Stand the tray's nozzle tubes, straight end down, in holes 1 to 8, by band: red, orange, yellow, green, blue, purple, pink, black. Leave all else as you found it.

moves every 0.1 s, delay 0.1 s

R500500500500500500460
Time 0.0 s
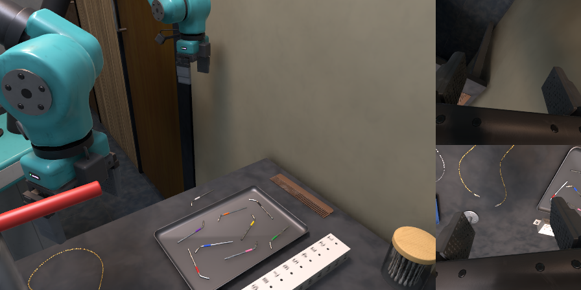C532 R449580338500600500546500589094 L478584484500600500546500589094

R504503501500499500460 L501496497
R509507502501496500460 L503490493500501500500
R515512504502487501466 L507478484500506499500
R520515507503474502500 L511466475500513499500
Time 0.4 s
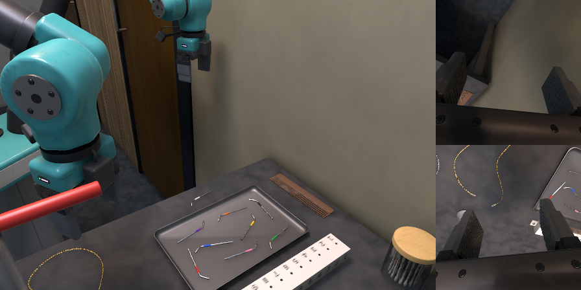C532 R453583339500600501537499593062 L479579481501600500549500587094

R522518509505464502500 L513457467500519499500
R522518510507459501500 L514453464500522498500
R522518510508457500500 L515451463499523498500
R523519511509456499500 L515450462498523499500
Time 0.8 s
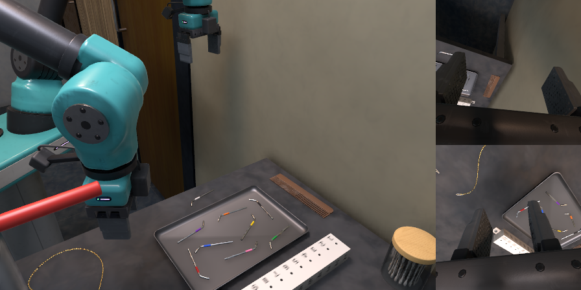C532 R462590343495600508487492599046 L484561468503600499571498571094

R522520510509456498500 L514451463498523500500
R521520509510456496500 L513453464498524500500
R520519509511457495500 L511459469498521500500
R519519508511458494500 L510466475498516500500
